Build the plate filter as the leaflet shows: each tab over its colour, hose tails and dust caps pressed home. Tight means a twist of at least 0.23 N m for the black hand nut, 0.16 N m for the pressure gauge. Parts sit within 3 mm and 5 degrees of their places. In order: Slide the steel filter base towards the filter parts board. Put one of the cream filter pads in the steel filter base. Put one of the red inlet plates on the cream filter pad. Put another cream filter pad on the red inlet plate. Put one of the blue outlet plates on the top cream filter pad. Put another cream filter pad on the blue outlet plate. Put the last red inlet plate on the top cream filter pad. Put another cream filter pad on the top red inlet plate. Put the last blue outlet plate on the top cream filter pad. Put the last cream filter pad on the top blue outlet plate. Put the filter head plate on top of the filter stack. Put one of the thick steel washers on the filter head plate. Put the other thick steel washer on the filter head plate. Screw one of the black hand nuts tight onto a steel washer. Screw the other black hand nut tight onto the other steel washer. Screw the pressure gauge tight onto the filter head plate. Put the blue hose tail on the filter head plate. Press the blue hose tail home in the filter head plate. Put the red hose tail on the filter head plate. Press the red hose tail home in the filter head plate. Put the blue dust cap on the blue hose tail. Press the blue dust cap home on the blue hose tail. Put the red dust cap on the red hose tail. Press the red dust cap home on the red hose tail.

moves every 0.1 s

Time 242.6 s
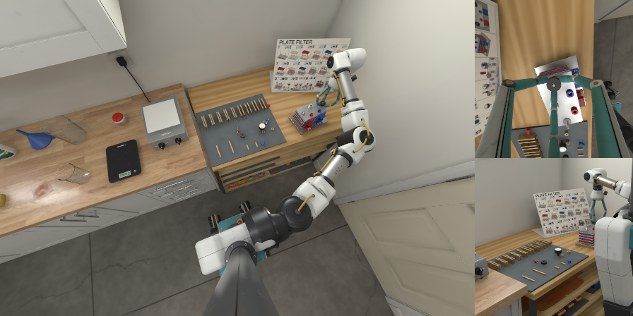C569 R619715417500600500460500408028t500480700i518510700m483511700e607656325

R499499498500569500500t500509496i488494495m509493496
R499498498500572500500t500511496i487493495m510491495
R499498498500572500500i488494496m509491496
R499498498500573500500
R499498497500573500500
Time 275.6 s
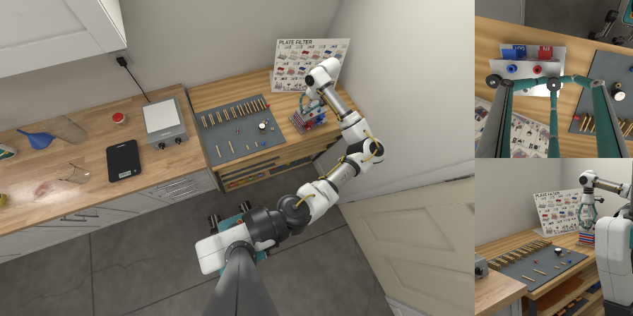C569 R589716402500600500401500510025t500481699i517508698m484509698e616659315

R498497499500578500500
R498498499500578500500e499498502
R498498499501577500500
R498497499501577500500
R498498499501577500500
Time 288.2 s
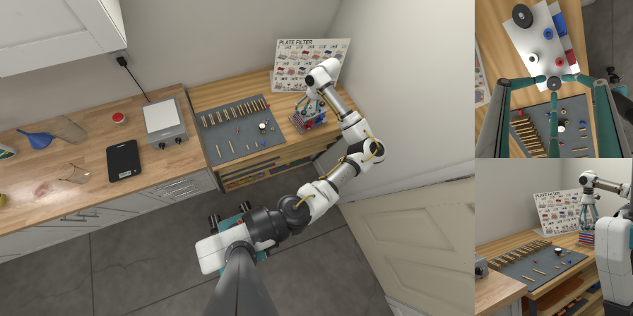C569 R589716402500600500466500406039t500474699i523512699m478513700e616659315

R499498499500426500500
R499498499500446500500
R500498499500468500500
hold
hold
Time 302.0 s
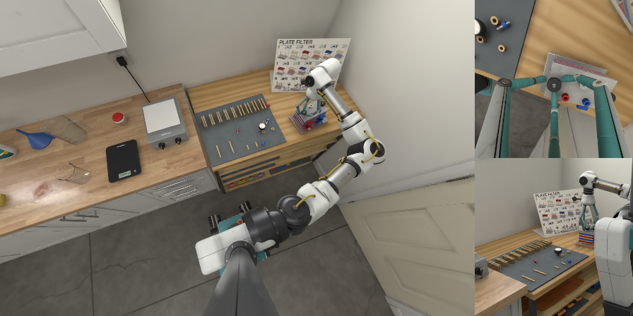C569 R590716402500600500594500533036t500476699i522512699m480514699e616659314

R500498499500423500500t500499500m499500500
R500498499500422500500m499499500e499498501
R500499499500422500500m499499500
R499499498500422500500t500499501m499500500
R499499498500423500500m499500500
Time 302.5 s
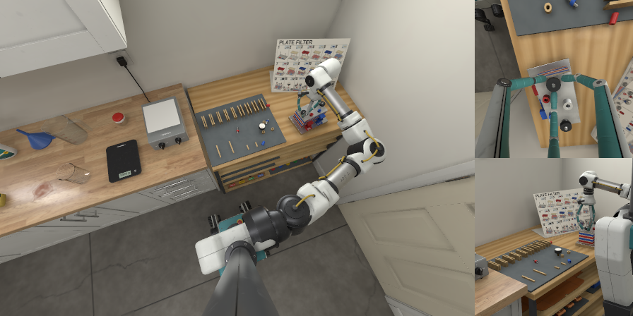C569 R590716402500600500519500598038t500474699i522513699m478513700e616659315

R499498498500423500500
R499498499500422500500
R499498499500422500500
R499498499500422500500
R499498498500423500500
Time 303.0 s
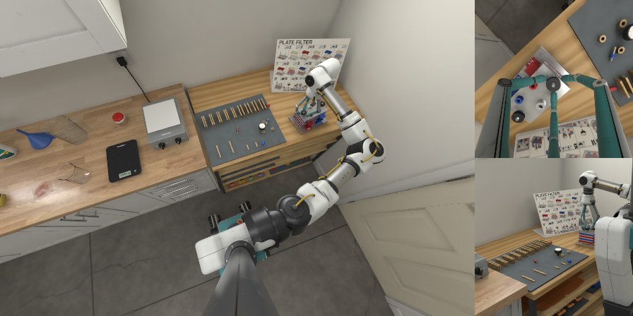C569 R590716402500600500426500567038t500474700i522513699m478513700e616659315

R499498498500423500500e500498500
R499499498501422500500
R500498499501422500500
R500498499501422500500
R500498499500423500500
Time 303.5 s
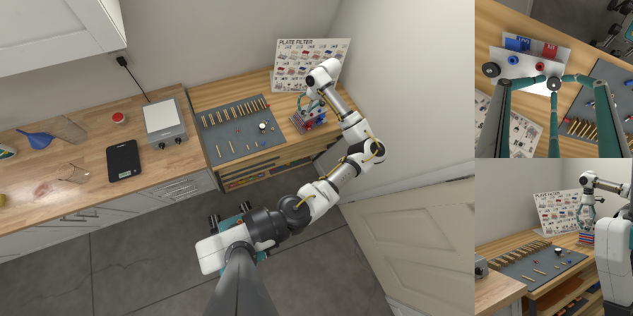C569 R590716402500600500405500470038t500474700i522513699m478513700e617658314

R499499498500423500500
R499499498500423500500
R499499498500422500500
R499498498501422500500
R499498499501422500500e500498500
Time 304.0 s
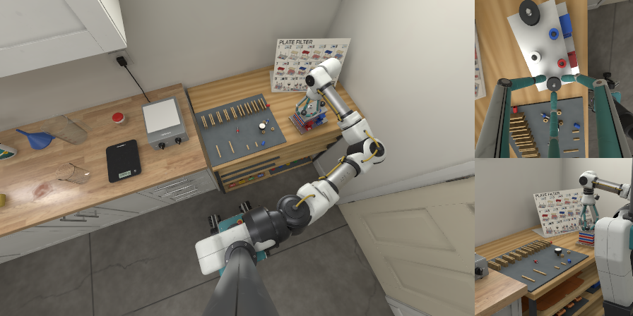C569 R590716402500600499467499406038t500474700i522513699m478513700e616659315

R499498499501426500500
R499498499500445500500
hold
hold
hold
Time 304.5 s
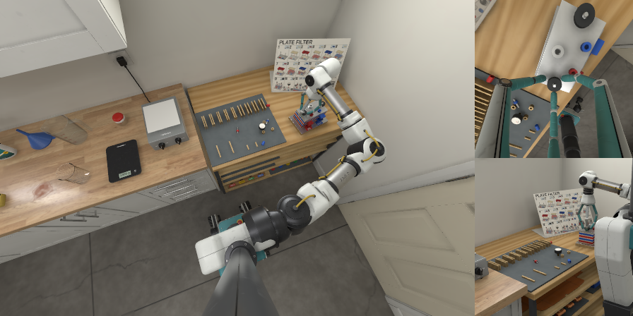C569 R590716402500600499534500406038t500474700i522513699m478513700e616658315

hold
hold
R499498498501503500500t500504500i498499500m502498500
R500498498501508500500t500506500i496498500m504497500
R500498498500522500500t500506500i496498500m504498500
R500499498500537500500t500505500i496498500m505498500
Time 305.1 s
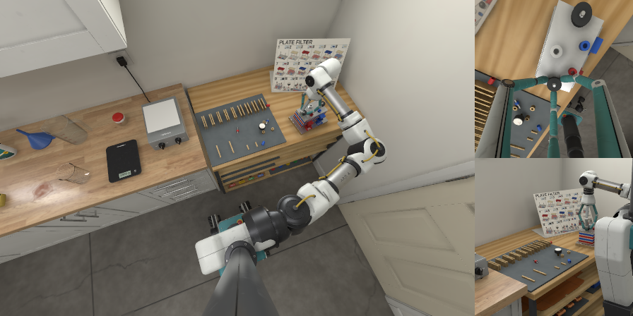C569 R590716402500600500527500404030t500480700i519511700m481510700e617658315

R499499499500551500500t500501500i500500499m505498500
R499499499500560500500t500509497i490494497m509493497
R500498498500565500500t500517494i479488492m518487492
R500498498500567500500
R499498498500568500500m517490493
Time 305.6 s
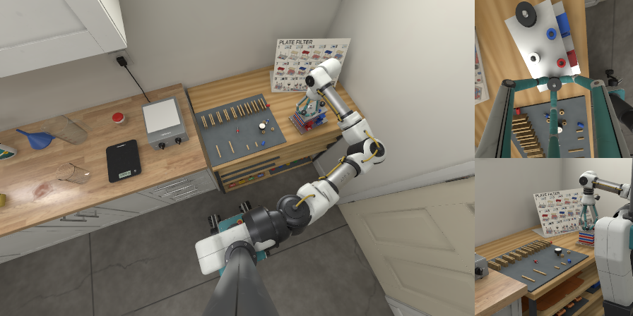C569 R590716402500600500453500412025t500482699i517510699m484509699e616659314

R499498498500568500500m518490493e499499502
R499498498500569500500t500518494i479488492m519489492
R499498498500569500500t500520493i476486491m522488491
R499498498500569500500t500522492i474484489m525486489
R498498498500568500500
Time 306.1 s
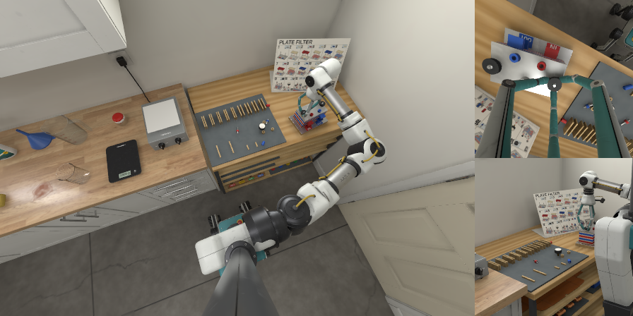C569 R590716402500600500403500474024t500482699i517510699m484509699e616659314

R498498498500568500500
R498498498500567500500
R498498498500559500500
R497498498500551501500
R497498498500543501500
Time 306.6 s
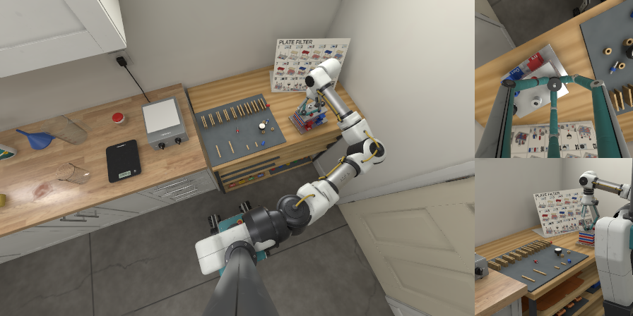C569 R590716402500600500422500562024t500482699i517510699m484509699e616659314

R497498498500539501500e499499502
R497498499500538500500
R497497499500537500500
R497498499500537500500
R497498499500537500500
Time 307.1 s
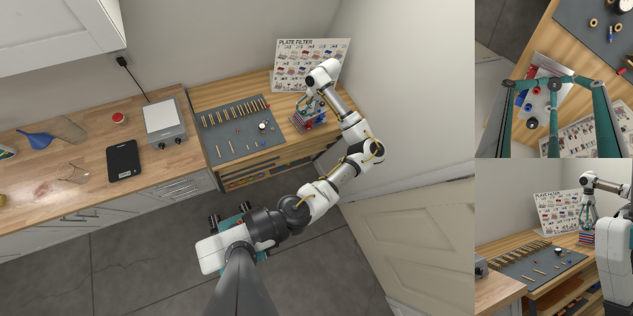C569 R590716402500600500463500593024t500482699i517510699m484508699e616659315

R497498499501537500500
R497498499501537500500
R497498499501537500500
R497498500500538500500
R497498500500538500500
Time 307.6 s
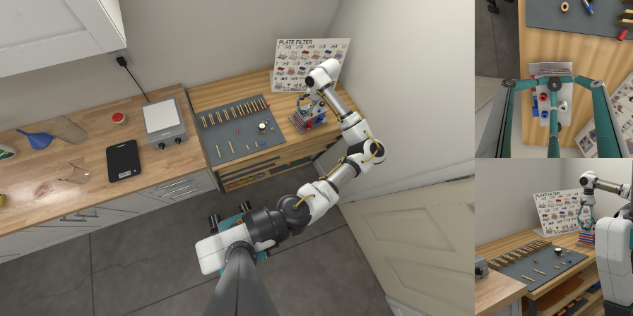C569 R590716402500600500512500599024t500483699i517510699m484509699e616659314

R497498500500537500500i474483489m525487489
R497498500501537500500e500498500
R498498500501537500500
R498497500501537501500
R498498500501537501500
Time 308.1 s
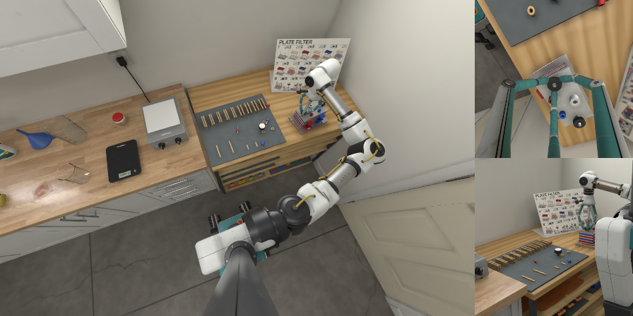C569 R590716402500600500558500582024t500482699i518509699m485509699e616659315

R498498500500537501500
R498498500500538500500
R498498501500538500500i473485488m523485489
R498498501501538500500
R498497501501538500500m522484489
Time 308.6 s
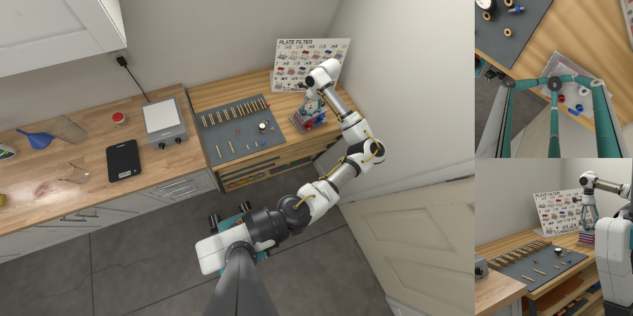C569 R590716402500600499590500544024t500482699i519508699m486510699e616659315

R498497501501537500500i472487489
R499498501500537500500
R499498501500536500500t501521492m521483489
R499498501501531500500
R499497501501524500500
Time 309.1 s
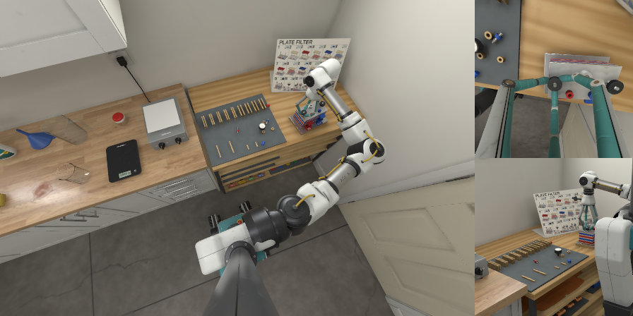C569 R590716402500600499600500498024t500483699i519508699m486510698e617659315

R499497501501518500500t501521493i470488489m520482490
R500497501500514500500
R500498501500513500500t501521493i470489489m519480490
R500498501500513500500
R500498501501513500500t501521492i469490488
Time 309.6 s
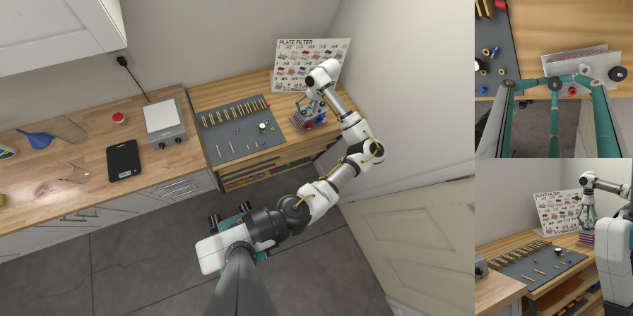C569 R590716402500600499597500478024t500483699i519508699m487510698e617659315

R500497501501513500500
R500497501501513500500
R500497501500514500500t501521493i469490488m519479490
R500497501500514500500
R500498501500513500500t501521493i468491488m518478490
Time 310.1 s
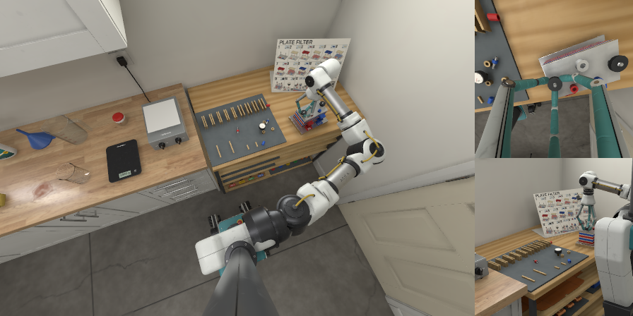C569 R590716402500600499592500461024t500483699i519508699m486510698e617659315

R501498500501513500500t501521493
R501498500501513500500t501521493
R501498500501513500500t501520493i468491488
R501498500500514500500t501521493e499496502
R500499499500499500500t501521493e499501501
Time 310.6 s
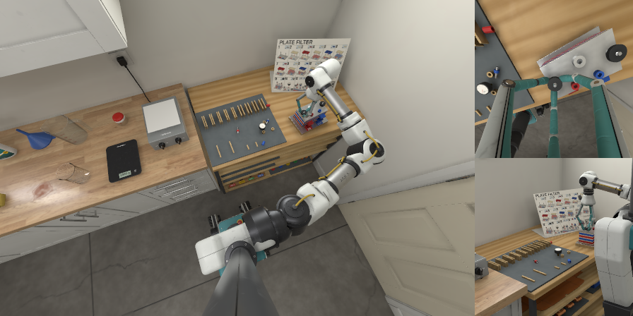C569 R590716402500600500586500449024t500483699i519509699m486509698e617659315

Rt502521493
Rt502520493i467492488
Rt502520493i468491488m520481490
Rt502520493
Rt501517494i474490490m517484492
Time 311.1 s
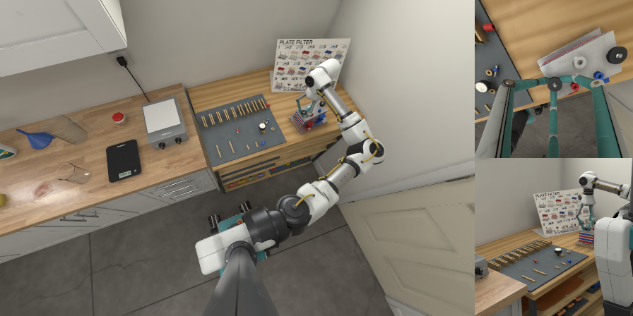C569 R590717402500600500587500451024t500483699i518509699m485508698e617660315

Rt501507498i488497497m507493497
Rt500499500i500501500m499500500
Rt500499500i501501500m499500500
Rt500499500i501501500m499501500
Rt500499500i501501500m498501500
Rt500496500i503502500m496502500
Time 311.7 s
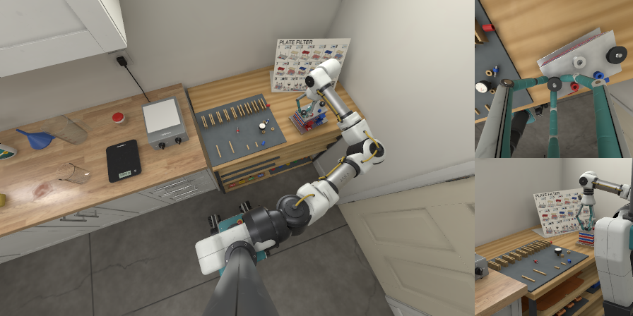C569 R590717402500600500587500451030t500479699i521511699m482510699e617660315

R499498498t500488500i508505500m491506500
Rt500486500i509506500m489507500
Rt500491500i506505500
Ri502502500
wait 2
R499494499
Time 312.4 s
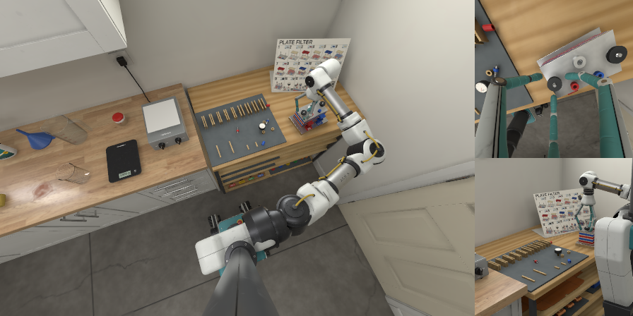C569 R590717402500600500587500451056t500465699i530517699m470517699e617659314

R498488498500499500500m500500501
R490478497500492500500
R479469495500481500500
R461468491500465500500
R445473488500451500500
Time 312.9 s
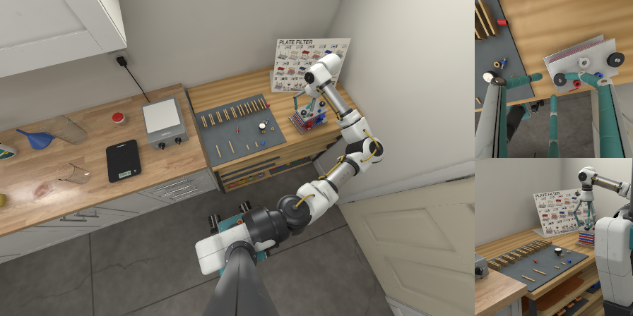C569 R584709401500600500594500465056t500465699i530517699m470517700e615659316

R430484485500439500500
R421494483500432500500
R417502482500428500500e479507523
R417509481500426500500e478507523
R421516482500430501500
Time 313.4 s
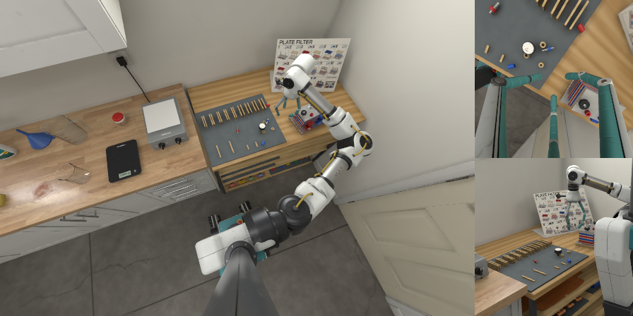C569 R556707395501600500587500550056t500465699i530517699m470517700e608661324

R426524483500435501500
R440526486500449501500
R456524489500463500500
R474516493500478501500
hold
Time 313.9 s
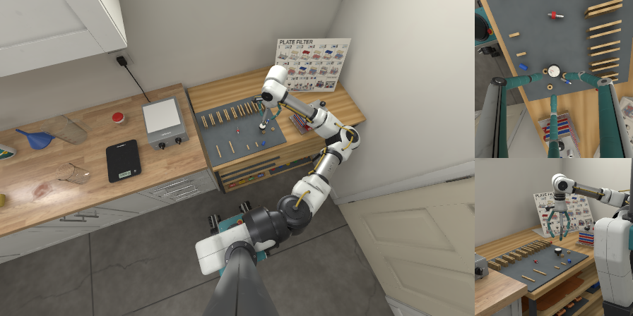C569 R535715391500600500539500592056t500465699i530517699m470517700e601665331

hold
hold
R499499499500500500500
hold
hold
R499506499
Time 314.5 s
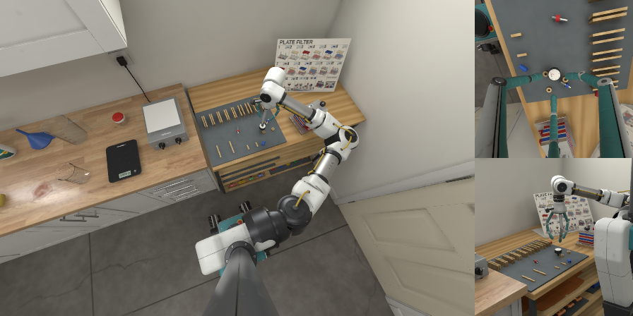C569 R533717390500600500534500594056t500465699i530517699m470517700e601666331

R498514499
R497528500
R497538500
R498540499500500499500
R499535499
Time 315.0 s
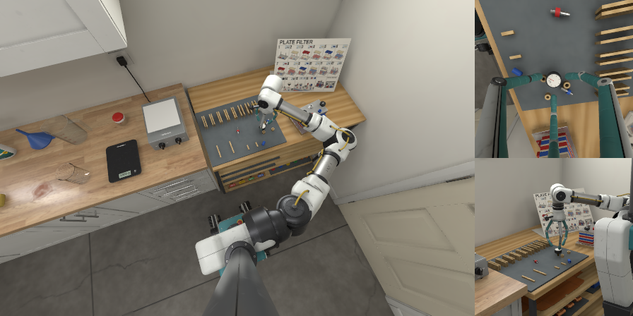C569 R533729390500600499534501594056t500465699i530517699m470517700e601669331

R499524499
R499515499
R499507499501500500500
hold
hold
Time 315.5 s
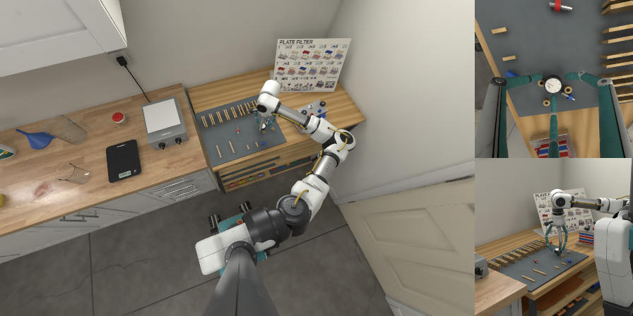C569 R533734391501600500534500594056t500465699i530517699m470517700e601671330

hold
Rt500502500i498499500m503499500
Rt500508500i493496500m508496500
Rt500511500i490494500m511494500
Rt500510500i496498500m505497500
Rt500504500i496498500m504498500
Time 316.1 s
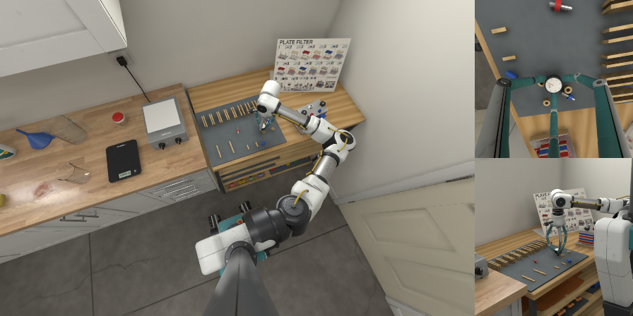C569 R533734391501600500534500594038t500475699i522513700m478513700e601671330

Ri495497499m506495498
Rt500508498i486492496m515490495
Rt500515495i479488492m522487491
R499498498t500516495i479489492
R499493498
